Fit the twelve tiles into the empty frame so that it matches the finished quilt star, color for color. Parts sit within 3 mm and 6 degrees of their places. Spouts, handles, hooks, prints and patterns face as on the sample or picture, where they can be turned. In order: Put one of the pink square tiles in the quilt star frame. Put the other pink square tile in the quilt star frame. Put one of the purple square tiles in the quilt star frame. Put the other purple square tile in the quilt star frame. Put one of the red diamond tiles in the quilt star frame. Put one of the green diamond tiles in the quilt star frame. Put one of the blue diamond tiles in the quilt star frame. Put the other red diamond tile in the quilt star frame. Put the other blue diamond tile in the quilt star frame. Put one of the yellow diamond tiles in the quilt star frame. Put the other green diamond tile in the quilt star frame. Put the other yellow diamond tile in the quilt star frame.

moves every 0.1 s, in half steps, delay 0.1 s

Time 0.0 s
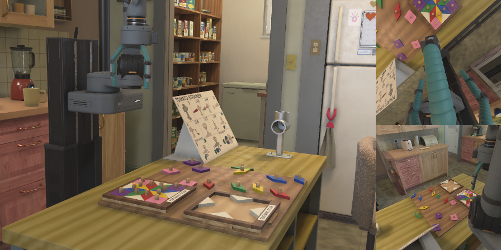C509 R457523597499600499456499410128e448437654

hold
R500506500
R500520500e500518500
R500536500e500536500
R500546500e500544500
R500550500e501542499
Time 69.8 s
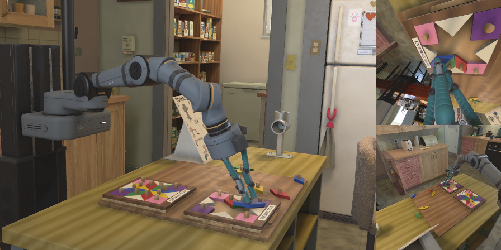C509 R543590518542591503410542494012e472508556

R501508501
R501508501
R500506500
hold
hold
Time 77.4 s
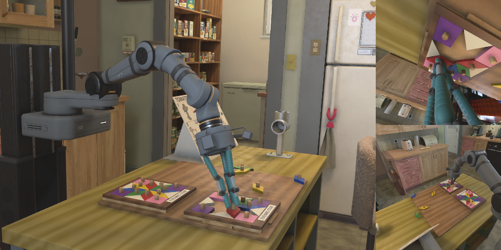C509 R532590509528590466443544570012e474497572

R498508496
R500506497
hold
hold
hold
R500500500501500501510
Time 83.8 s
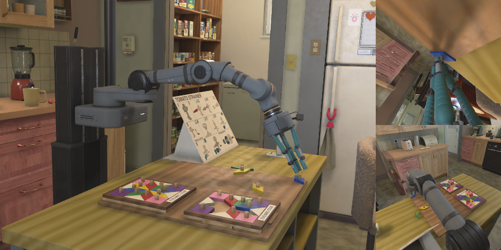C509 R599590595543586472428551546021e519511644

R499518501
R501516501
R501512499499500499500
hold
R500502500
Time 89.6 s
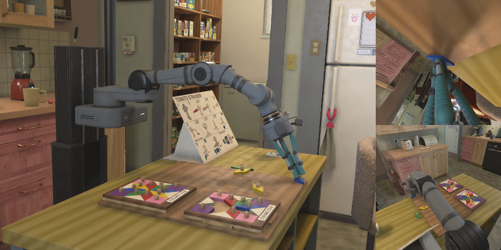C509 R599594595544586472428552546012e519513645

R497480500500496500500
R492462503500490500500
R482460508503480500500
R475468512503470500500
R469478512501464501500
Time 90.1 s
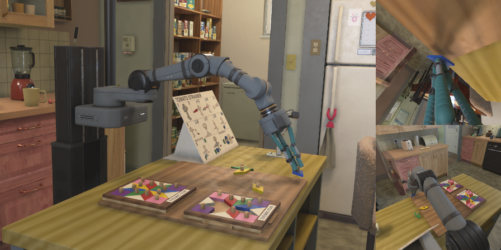C509 R597587596547585477424552538012e517505644

R468486514501464501500
R469488515503462500500
R471490514501462499500
R469492512500462500500
R471494514501464501500
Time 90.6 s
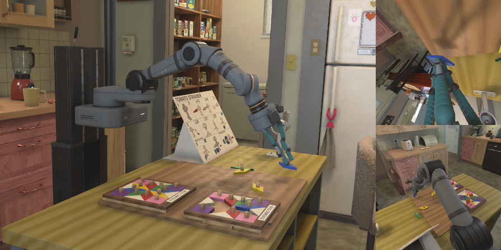C509 R588583599551586493415552510012e509494637

R474496514503468500500
R478498509501472499500
R483498506500478500500
R488498508501484501500
R493500505
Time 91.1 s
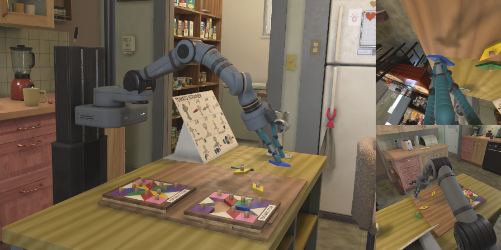C509 R582582602551586507415551488012e504493631

R497502500500498500500
hold
hold
hold
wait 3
B500496500
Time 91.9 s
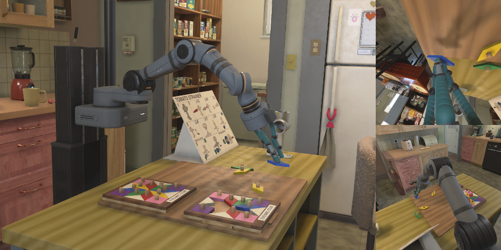C509 R582582602550586509415551487012e504493630

B500489500
B500479500
B500469500
B500460500
B500453500
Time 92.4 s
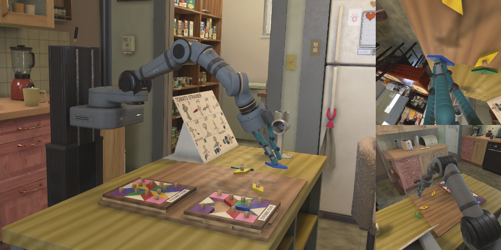C509 R577582593550586508415551487012e500493623

B500446500
B500440500
B500436500
B500434500
B500432500
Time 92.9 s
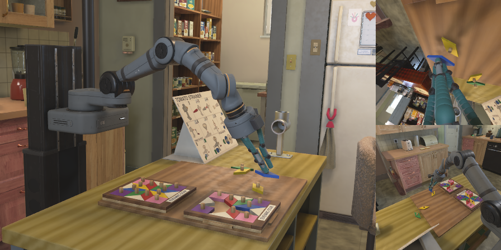C509 R563582564550586508415551487012e487493595

B500432500
B500433500
B500437500
B500442500
B500448500
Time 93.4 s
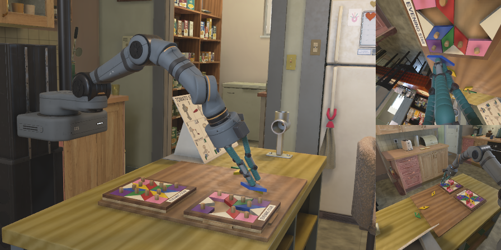C509 R547582532551586509415551487012e471493562

B500454500
B500462500
B500471500
B500480500
B500490500
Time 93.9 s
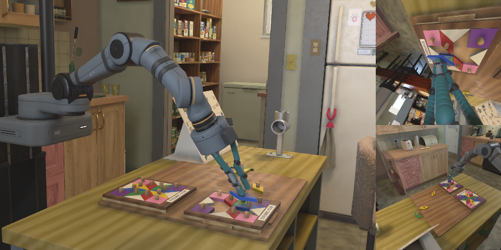C509 R538582512551586509415551487012e460493541

hold
hold
hold
hold
R499500499
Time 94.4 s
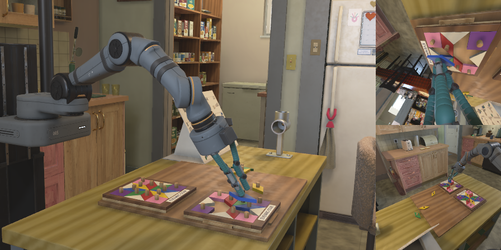C509 R537582512550586508415551487012e459493539

hold
R501500501
hold
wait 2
R492500503500492500500
R486498506500482500500
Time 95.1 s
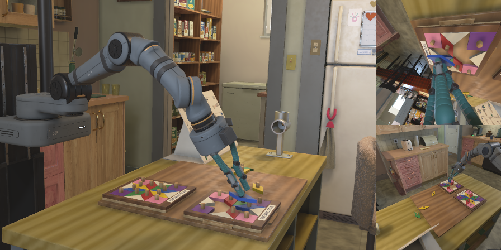C509 R537582512550586509415551487012e459493539

R478498509500474500500
R472500512500468500500
R469502512500464500500
R469502512501462501500
R469502512501462501500
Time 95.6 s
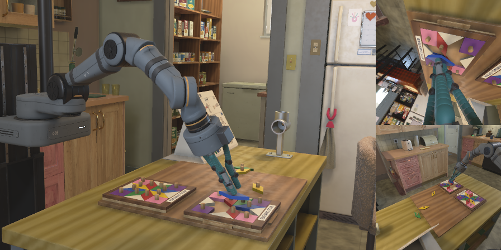C509 R531582514547586520421551466012e457494535

R469504515500464500500
R472506515501466499500
R474510514500468500500
R478514509500472500500
R482516508500478500500
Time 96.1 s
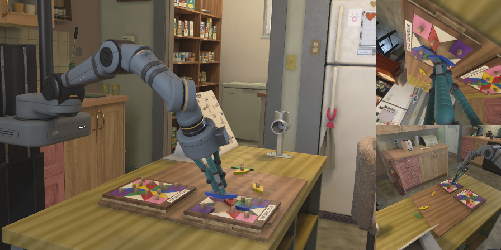C509 R523584518537586534437551441012e455499530

R490520505501488501500
R497520503501496501500
R500514500
hold
hold
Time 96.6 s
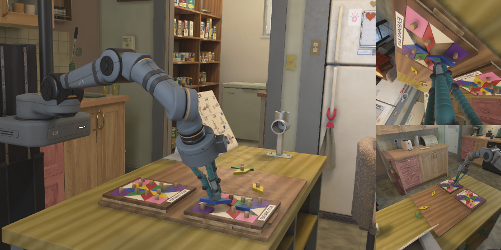C509 R521588519533586539443551435012e456504528

hold
hold
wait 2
R500500503
hold
R501500501
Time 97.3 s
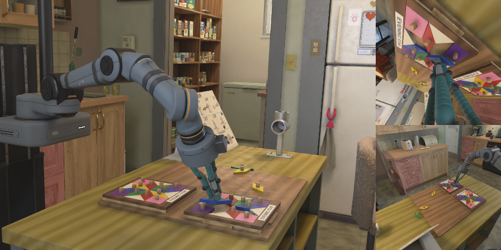C509 R521588519533586539443551435012e456504528

hold
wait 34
R501504499499500499500
R501508499
R500510500
R500512500500502500500
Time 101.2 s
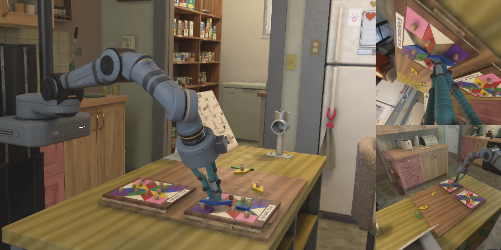C509 R521589519533586538443550435012e456504528

R497510500
R494510500
R494508500
R497506500
R500504500
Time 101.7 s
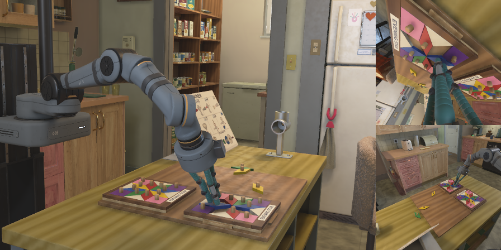C509 R520592519534586538443551435012e456504528

hold
hold
hold
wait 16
R500500500500502500500
R499500501
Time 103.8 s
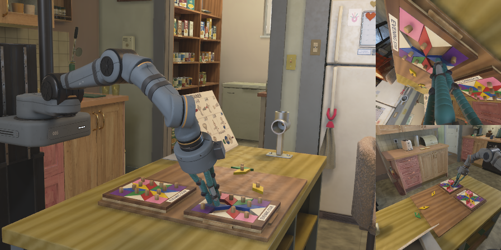C509 R520592519534586538443550435012e456504528

R499500501500502500500
R500500500500502500510
R500500500500500500508
hold
hold
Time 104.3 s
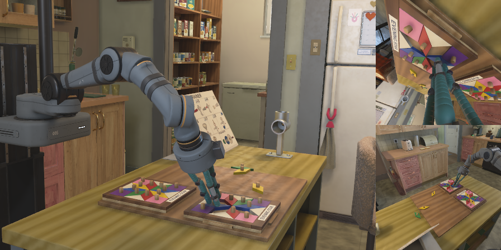C509 R520592519534586537442550436020e456503528

R499496501
R502480507
R506464520499502501500
R517466552499504504500
R526476584496504507500
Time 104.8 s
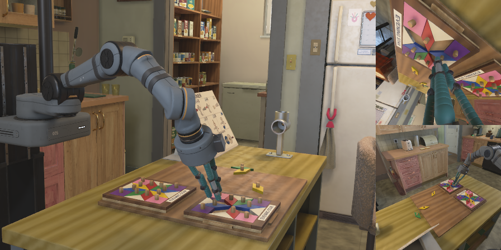C509 R521587522534587536441550436020e456499530

R534488602493504507500
R534492602492506509500
R531496602495506509500
R531498602495506509500
R532500601493506507500
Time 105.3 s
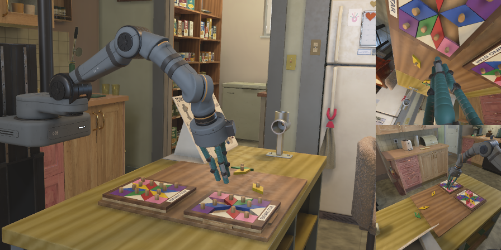C509 R530585549530591530434542437020e463488549

R534500602493506507500
R531500602493506507500
R531502602493506507500
R532504601493506507500
R534504602493506507500
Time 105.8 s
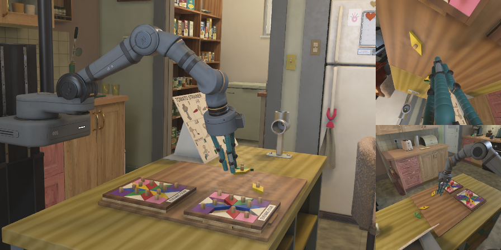C509 R539585577525594523428534439020e471485571

R534504602493506507500
R531506602493506507500
R530508597493506507500
R529508589493506505500
R524510574494506503500
